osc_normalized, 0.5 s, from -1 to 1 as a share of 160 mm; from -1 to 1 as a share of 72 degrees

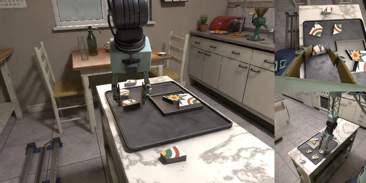R 605 112 43, 8 38 -92, 98 -22 0, 79. Camera 435 -531 365, 27 88 -40, 95 -31 -4

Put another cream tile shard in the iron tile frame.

[-0.002, -0.001, -0.002, 0.000, 0.000, 0.000, 0.31]
